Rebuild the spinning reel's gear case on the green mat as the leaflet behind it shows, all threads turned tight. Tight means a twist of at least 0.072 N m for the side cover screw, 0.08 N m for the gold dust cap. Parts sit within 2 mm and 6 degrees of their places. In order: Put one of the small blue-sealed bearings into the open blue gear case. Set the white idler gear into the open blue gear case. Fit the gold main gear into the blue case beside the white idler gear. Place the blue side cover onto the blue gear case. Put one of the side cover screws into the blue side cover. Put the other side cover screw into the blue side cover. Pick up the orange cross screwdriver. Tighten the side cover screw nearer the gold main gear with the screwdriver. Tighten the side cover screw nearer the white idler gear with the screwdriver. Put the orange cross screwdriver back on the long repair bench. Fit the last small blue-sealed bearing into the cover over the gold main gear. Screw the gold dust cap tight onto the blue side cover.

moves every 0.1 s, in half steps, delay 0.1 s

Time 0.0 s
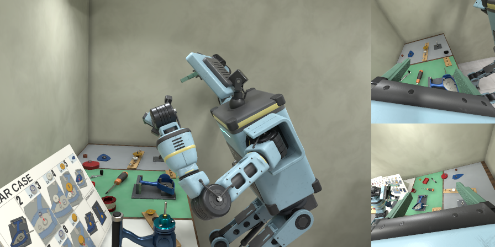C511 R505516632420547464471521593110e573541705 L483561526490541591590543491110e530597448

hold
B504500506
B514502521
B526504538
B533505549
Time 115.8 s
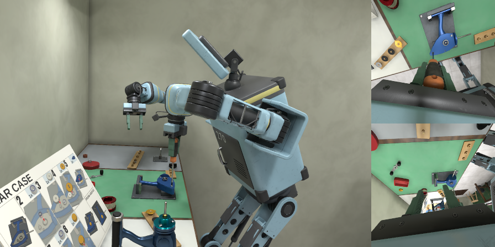C511 R449579592515583447596501528048e493549677 L499586524499600501553500585032e518522450

L500502500502608500500
L500502502502608500500
L500502502502606500500e496518499
L500502500502608500500
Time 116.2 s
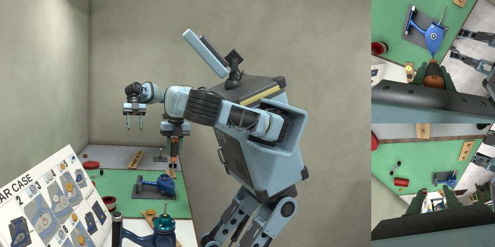C511 R449579592515583447596500528048e493549677 L499586524500600501598500519032e517526449

L500502500502608500500
L500502500502608500500e496518501
L500502500502606500500
L500502500502608500500
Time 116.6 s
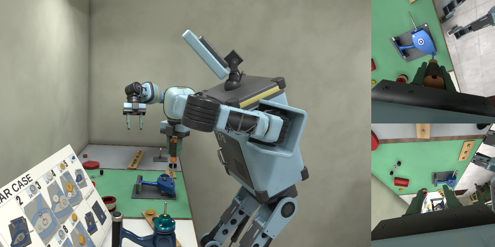C511 R449578592515583447596501528048e493549677 L499586524501600501581500441032e516530449

L500502500500608500500e496514501
L500502502500606500500
L500502500502606500500
L500504500502608500500e498514500
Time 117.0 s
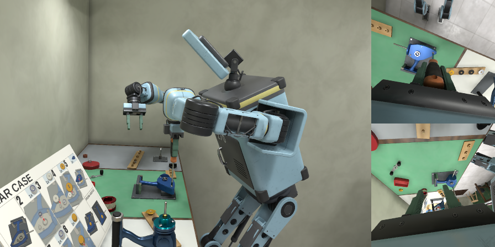C511 R449579592515583447596500528048e493549677 L499586524501600500512500401032e515533449

L500504500502608500500
L500502500502598500500
L500498500500560500500
L500494500500514500500
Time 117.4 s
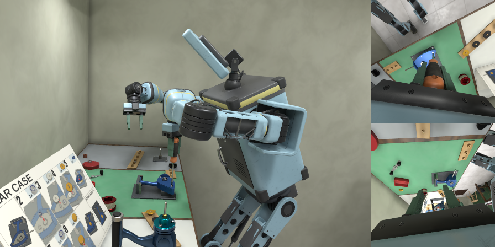C511 R449579592515583447596501528048e493549677 L499586524501600499437500422032e515536449

L500492500500454500500
L500496500500406500500e504484497
L500500500500388500500
L500498500500386500500e506480497
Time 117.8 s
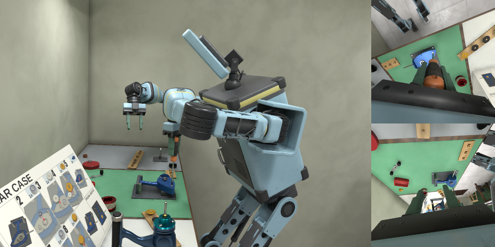C511 R449579592515583447596501528048e493549677 L499585524501600500461500408032e515535449

L500498502500384500500
L500500502500384500500
L500500500500384500500e504482501
L500500500500384500500
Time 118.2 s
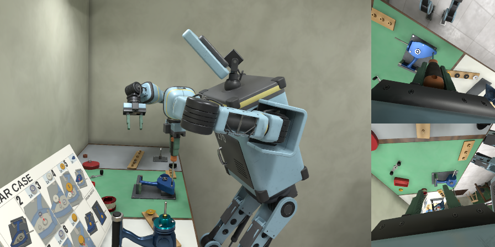C511 R449578592515583447596501528048e493549677 L499585525501600501546500411032e516531449

L498498500500386500500
L500500500500384498500e505476503
L500500500498384500500
L500498500498384500500
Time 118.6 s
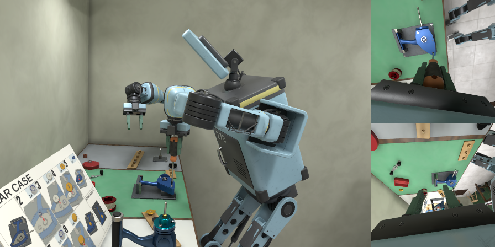C511 R449579592515583447596501528048e493549677 L499585525501600502598499480032e517527449

L500498500500384500500
L498500498500386500500e507476503
L500500498500384500500
L500498500498384500500
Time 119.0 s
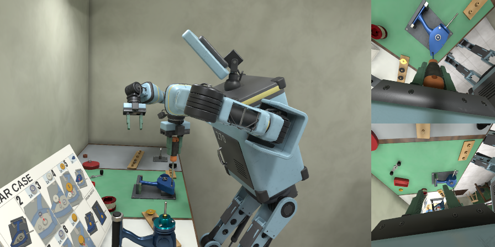C511 R449579592515583447596501528048e493549677 L498585524500600502578499563032e518522449

L500500500498384500500e505472507
L500500500500384500500
L500500500500384500500
L500504500500384498500e506472511
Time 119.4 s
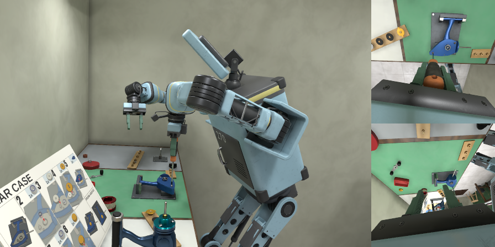C511 R449578592515583447596501528048e493549677 L498585524499600501501499600032e520516451

L500506498498386500500
L502506500498392500500
L500504500500432500500
hold
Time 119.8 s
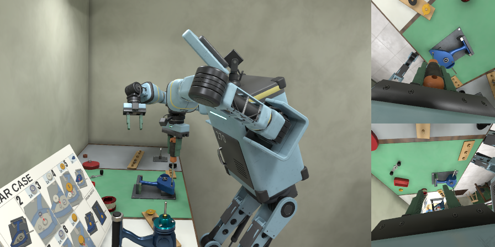C511 R449579592515583447596501528048e493549677 L499586524499600499425500566032e521511453

hold
L500502500500500500500
hold
L500502500500508500500
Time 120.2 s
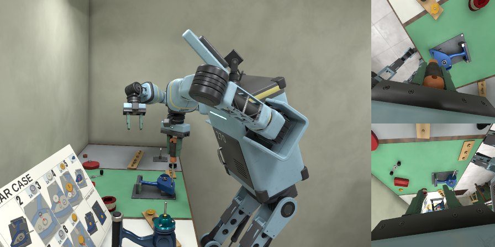C511 R449579592515583447596501528048e493549677 L499586524500600499418500557032e521510453

L500504500500546500500
L500504500500586500500
L500504500502606500500e494524491
L500504500502610500500
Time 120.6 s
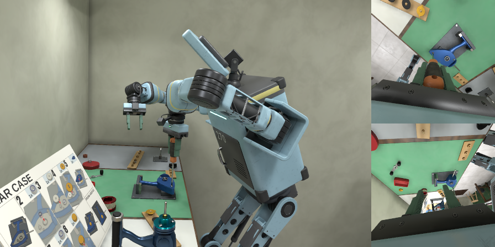C511 R449579592515583447596501528048e493549677 L499586524499600499450500587032e520513453

L500504500502608500500
L500504500502610500500
L500504500502610500500e496524491
L500504500502610500500
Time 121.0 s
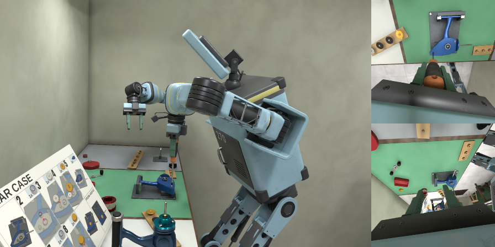C511 R449579592515583447596501528048e493549677 L498586524499600501529500596032e519518450

L500504500500610500500
L500504500500610500500
L500504500502610500500e495522497
L500504500502610500500
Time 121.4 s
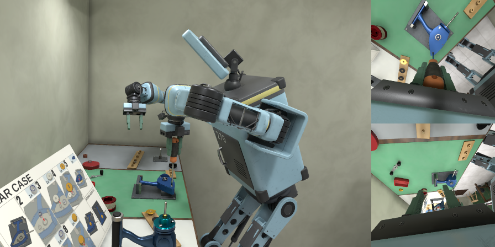C511 R449578592515583447596501528048e493549677 L499586524500600501590500544032e518523449

L500506500502610500500
L500506500502608500500e496520499
L500506500502608500500
L500506500502610500500
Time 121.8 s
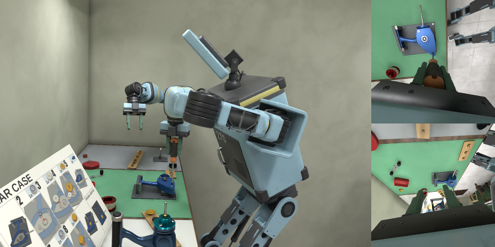C511 R449579592515583447596500528048e493549677 L499586524501600501594499465032e517527449

L500506500502610500500
L500506500502610500500e496518501
L500506500500610500500
L500506500500610500500
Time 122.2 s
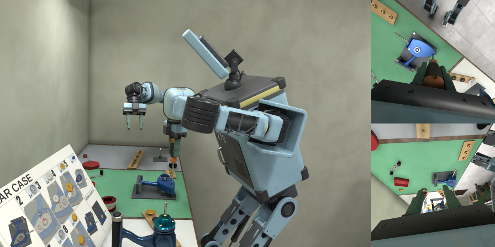C511 R449578592515583447596501528048e493549677 L499586524502600500537500407032e516531449

L500506500502610500500e498516498
L500506500502608500500
L500506500502610500500
L500504500502602500500
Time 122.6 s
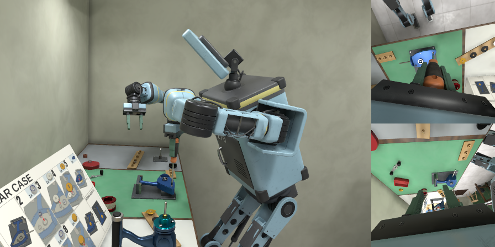C511 R449579592515583447596501528048e493549677 L499586524501600499458500409032e515534449

L500500500502564500500
L500496500500516500500
L500494500500456500500e502488500
L500496500500408500500
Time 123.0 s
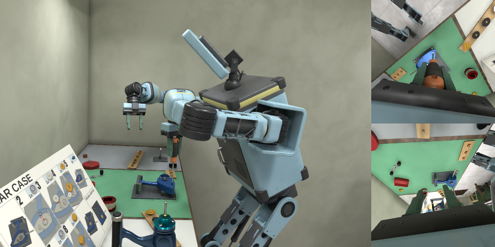C511 R449579592515583447596501528048e493549677 L499585524501600499432500427032e515536449

L500498500500388500500e504484499
L498500500500384500500
L498500500500384500500e506480497
L500500502500386500500
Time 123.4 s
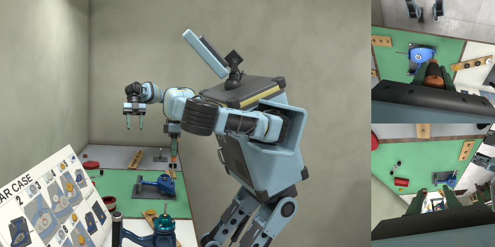C511 R449578592515583447596501528048e493549677 L499585524501600500510500400032e516532449

L500498500500384500500
L500500500500384500500e506480499
L500500500500384500500
L500498500500384500500
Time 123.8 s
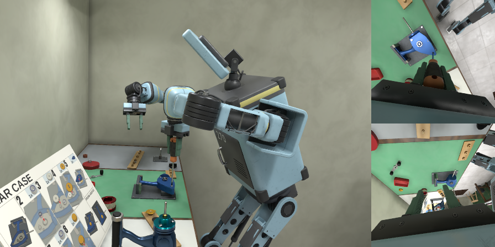C511 R449578592515583447596501528048e493549677 L499585524501600501583500444032e517528449

L500500500500384498500e502480502
L500500500500382500500
L500500500498382500500e505472507
L500500500498384500500
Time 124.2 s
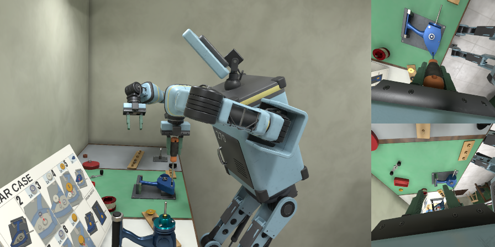C511 R449579592515583447596501528048e493549677 L499585524500600502596499529032e518524449

L500498500500386500500
L500498498500386500500
L500500498500384500500e506474509
L500500500498384500500
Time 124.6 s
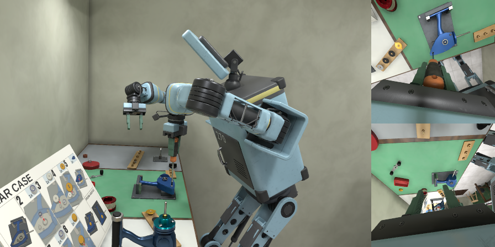C511 R449578592515583447596501528048e493549677 L499585524499600501538499592032e519519450

L500500500498384500500e504472513
L500504500500384500500
L500506500500384500500e506472511
L500506500500394500500
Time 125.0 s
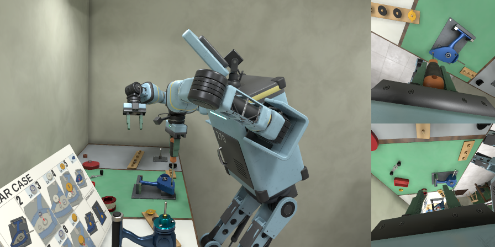C511 R449579592515583447596500528048e493549677 L499586524499600500453500588032e520513452

L500508500500432500500
hold
hold
hold
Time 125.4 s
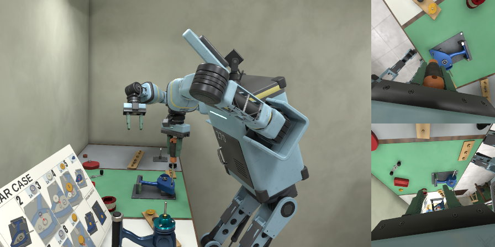C511 R449579592515583447596500528048e493549677 L499586524499600499421500562032e521509454

L500504500500546500500
L500504500500592500500
L500504498502608500500e496526487
L500504498502610500500
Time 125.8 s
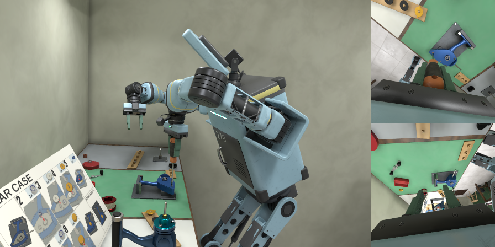C511 R449579592515583447596501528048e493549677 L499586524499600500454500589032e520512453

L500504500500610500500
L500504500500610500500
L500504500500610500500e496524489
L500504498502610500500
